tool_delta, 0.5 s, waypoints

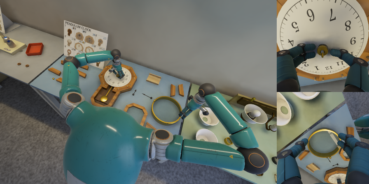R 355 709 352, -1 100 0, -81 0 -58, 80, tips 0 -49 145, 12 48 146, -12 48 146. L -117 860 756, 0 100 1, -74 -1 67, 34, tips 0 26 129, 12 -25 131, -12 -25 131. Base. Camera 907, 6 82 57, 100 -7 0

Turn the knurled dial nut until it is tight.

R500500500500500500499t500500500i500500500m500500500 L501500500500500407487t500493500i500507500m500507500 B500500500
